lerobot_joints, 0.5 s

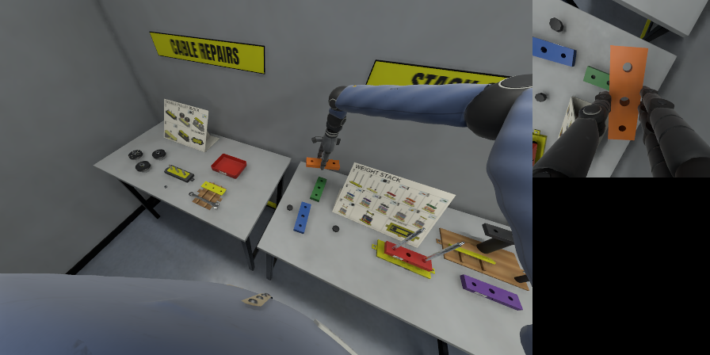R joints 95 6 -115 70 -68 10 137, 905 62 215, 5 0 -100, 95 31 4, 48, tips 0 -30 190, 15 41 192, -15 41 192. Torso joints 898. Base. Camera 133 32 891, 59 29 -75, 43 -90 0
{"j1.pos": 95.0, "j2.pos": 5.9, "j3.pos": -114.6, "j4.pos": 69.5, "j5.pos": -67.7, "j6.pos": 10.0, "j7.pos": 137.0, "grip.pos": 32, "thumb_x.pos": 0.0, "thumb_y.pos": -29.5, "thumb_z.pos": 190.1, "index_x.pos": 15.2, "index_y.pos": 41.4, "index_z.pos": 191.8, "middle_x.pos": -15.2, "middle_y.pos": 41.2, "middle_z.pos": 191.9, "t1.pos": 898.3, "forward.pos": 0.0, "left.pos": 0.0, "turn_left.pos": 0.0}

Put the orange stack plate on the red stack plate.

{"j1.pos": 104.0, "j2.pos": 13.8, "j3.pos": -114.6, "j4.pos": 90.1, "j5.pos": -68.3, "j6.pos": 11.2, "j7.pos": 122.1, "grip.pos": 22, "thumb_x.pos": 0.0, "thumb_y.pos": 68.4, "thumb_z.pos": 133.1, "index_x.pos": 15.2, "index_y.pos": -24.6, "index_z.pos": 173.7, "middle_x.pos": -15.2, "middle_y.pos": -27.7, "middle_z.pos": 171.9, "t1.pos": 898.2, "forward.pos": 0.0, "left.pos": -0.1, "turn_left.pos": 0.0}
